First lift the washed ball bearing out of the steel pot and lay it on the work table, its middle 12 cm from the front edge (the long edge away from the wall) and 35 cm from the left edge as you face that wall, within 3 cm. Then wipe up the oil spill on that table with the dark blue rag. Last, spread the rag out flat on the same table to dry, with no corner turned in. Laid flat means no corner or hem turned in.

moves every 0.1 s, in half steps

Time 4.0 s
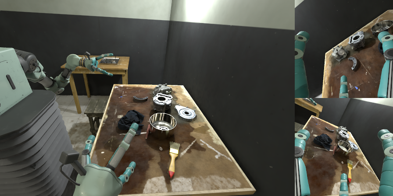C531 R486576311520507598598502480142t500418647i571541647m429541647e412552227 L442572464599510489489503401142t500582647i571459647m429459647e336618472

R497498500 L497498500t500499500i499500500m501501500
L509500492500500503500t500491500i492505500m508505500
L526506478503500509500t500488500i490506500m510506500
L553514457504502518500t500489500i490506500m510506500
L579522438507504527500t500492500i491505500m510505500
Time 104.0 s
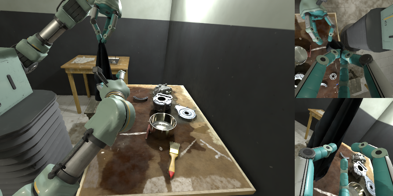C531 R473555370479507598598500521035t500474647i523513646m478513646e439582269 L460517381476588460418459460000t500502645i506493650m493497649e417494436

R490484518
R488480525
R490482530
R492488532
R497498534
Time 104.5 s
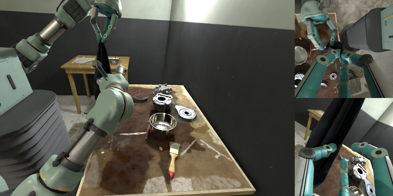C531 R471552376479507597598500521035t500474647i523513646m478513646e441580272 L460517381476588460418459460000t500502645i506493650m493497649e417494436

R499506534
R502518528
R504526524
R505542514
R507554507
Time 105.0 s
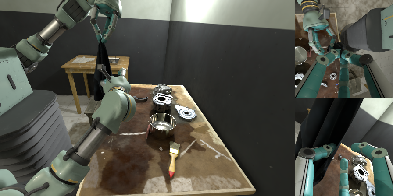C531 R472558381479507597598500521035t500474647i523513646m478513646e442582277 L460517381476588460418459460000t500502645i506493650m493497649e417494436

R507564499
R507566496
R506566494
R504566496
R504566496
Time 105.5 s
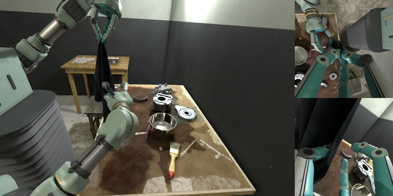C531 R474573381479507597598500521035t500474647i523513646m478513646e438591278 L460517381476588460418459460000t500502645i506493650m493497649e417494436

R504564496
R504562496
R503560494
R503548494
R500538497
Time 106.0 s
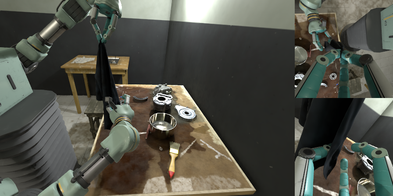C531 R476586380479507598598500521035t500474647i523513646m478513646e435598279 L460517381476588460418459460000t500502645i506493650m493497649e417494436

hold
R497508500
hold
hold
hold
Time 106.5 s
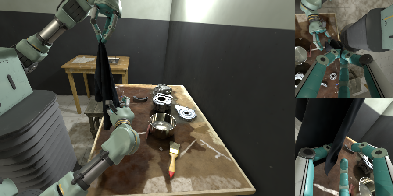C531 R476588380479507597598500521035t500474647i523513646m478513646e434599279 L460517381476588460418459460000t500502645i506493650m493497649e417494436

hold
hold
hold
hold
hold
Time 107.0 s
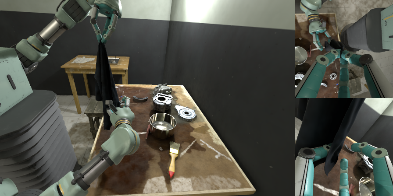C531 R476588379479507597598500521035t500474647i523513646m478513646e434599279 L460517381476588460418459460000t500502645i506493650m493497649e417494436

hold
hold
hold
hold
hold
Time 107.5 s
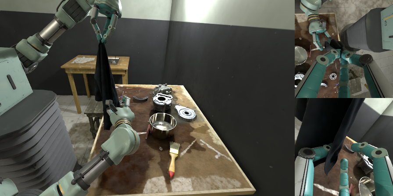C531 R476588379479507598598500521035t500474647i523513646m478513646e434599279 L460517381476588460418459460000t500502645i506493650m493497649e417494436

hold
hold
hold
hold
hold
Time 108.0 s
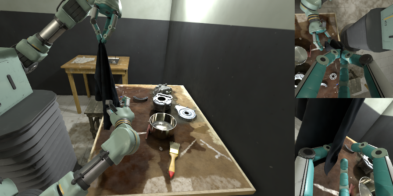C531 R476588379479507598598500521035t500474647i523513646m478513646e434599279 L460517381476588460418459460000t500502645i506493650m493497649e417494436

R497500497t500505500i496498500m503498500
R496504493501502499500
R495510486504506496500t500505500m503498500
R493516481504508493500t500501500i499500500m500499500
R492520477506508492500t500506497i493496497m507496497
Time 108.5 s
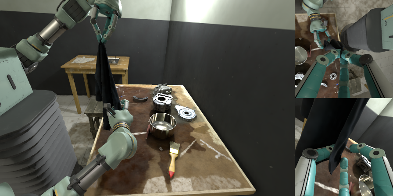C531 R475590377482506598598497518027t500479647i519511646m481511646e432602277 L460517381476588460418459460000t500502645i506493650m493497649e417494436

R492522477504506493500t500501500i498499500m502499500
R493516481506506494500t500506498i494496498m506496498
R496512487t500510496i489493494m511493494
R496506493t500513494i484491491m515491492
Rt500507497i491495496m509495496
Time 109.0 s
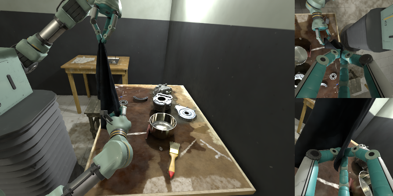C531 R475593374486503599599494515001t500490642i506504641m493505641e428606275 L460517381476588460418459460000t500502645i506493650m493497649e417494436

Rt500500501i500500501m500500501
Rt500499502i503501503m497501502
Rt500498502i504502503m496502503
Ri504502503m496502503
Rt500498501
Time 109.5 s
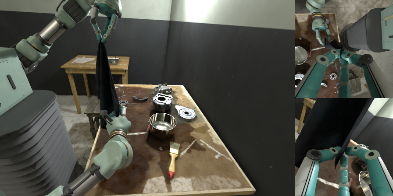C531 R475593374485503599599494515008t500488645i510506644m489506644e428606274 L460517381476588460418459460000t500502645i506493650m493497649e417494436

Rt500499501i503502501m498501501
Rt500499501i502501501m498501501
Rt500499501i502501501
Rm498501501
hold
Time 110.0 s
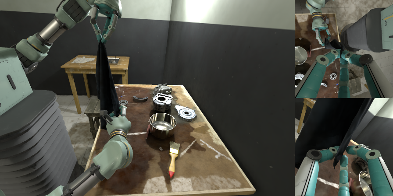C531 R475593374485503599599494515013t500487646i513507646m487508646e428606274 L460517381476588460418459460000t500502645i506493650m493497649e417494436

hold
hold
hold
hold
hold
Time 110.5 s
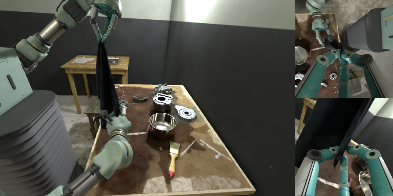C531 R475593374485503599599494515013t500486646i513507646m486508646e428606274 L460517381476588460418459460000t500502645i506493650m493497649e417494436

hold
hold
Ri501501501
hold
hold
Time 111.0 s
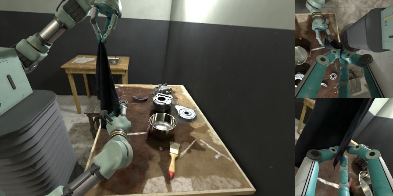C531 R475593374485503599599494515014t500486646i513508646m486508646e428606274 L460517381476588460418459460000t500502645i506493650m493497649e417494436

hold
hold
hold
hold
hold
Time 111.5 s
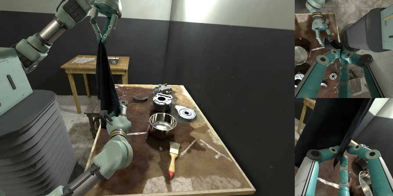C531 R475593374485503599599494515014t500486646i513508646m486508646e428606274 L460517381476588460418459460000t500502645i506493650m493497649e417494436

hold
hold
hold
hold
hold
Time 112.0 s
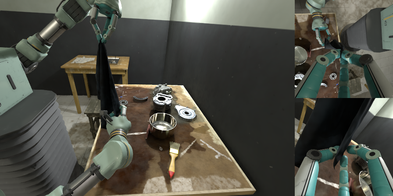C531 R475593374485503599599494515014t500486646i513508646m486508646e428606274 L460517381476588460418459460000t500502645i506493650m493497649e417494436

hold
hold
hold
hold
hold
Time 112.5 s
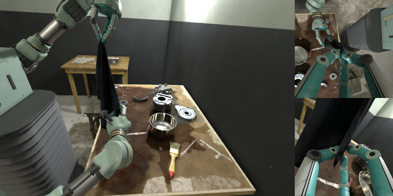C531 R475593374485503599599494515014t500486646i513508646m486508646e428606274 L460517381476588460418459460000t500502645i506493650m493497649e417494436

R499496496
R499496490t500498501i501500500m499501501
R502496482t500495501i504502500m496502501
R500496477t500492500i506503500m495503500
R502496479t500492500m495503500
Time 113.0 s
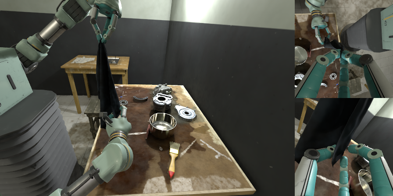C531 R475593371486503599599494515023t500481647i517510646m483510646e427606273 L460517381476588460418459460000t500502645i506493650m493497649e417494436

R500496483i504502500
hold
hold
hold
hold
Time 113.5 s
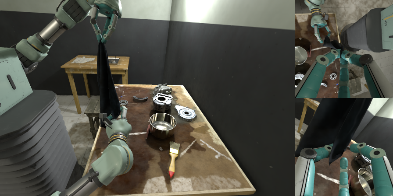C531 R475593369486503599599494515030t500477647i520511646m480511646e427605272 L460517381476588460418459460000t500502645i506493650m493497649e417494436

hold
hold
hold
hold
hold
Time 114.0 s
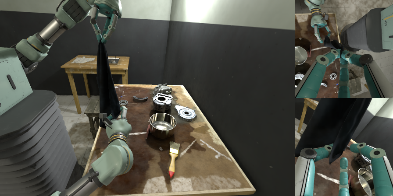C531 R475593369485503599599494515030t500477647i520511646m480511646e427605272 L460517381476588460418459460000t500502645i506493650m493497649e417494436

hold
hold
hold
hold
hold
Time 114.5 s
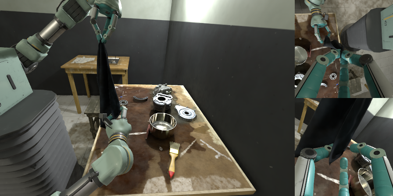C531 R475593369485503599599494515030t500477647i520511646m480511646e427605272 L460517381476588460418459460000t500502645i506493650m493497649e417494436

hold
hold
R496496490
R493496481
R493496473
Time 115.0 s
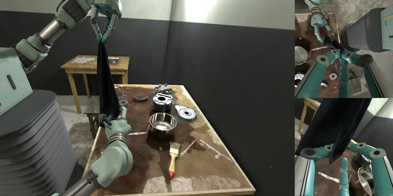C531 R475593367486504599599494515030t500477647i520511646m480511646e427605271 L460517381476588460418459460000t500502645i506493650m493497649e417494436

R492496474
R496496482
R496496490
hold
hold
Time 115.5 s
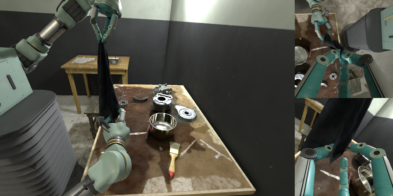C531 R474593364486503599599494515030t500477647i520511646m480511646e425605268 L460517381476588460418459460000t500502645i506493650m493497649e417494436

hold
hold
hold
hold
hold
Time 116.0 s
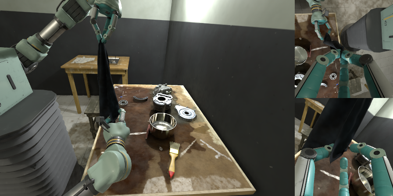C531 R474593364485503599599494515030t500477647i520511646m480511646e425605268 L460517381476588460418459460000t500502645i506493650m493497649e417494436

hold
hold
hold
hold
hold
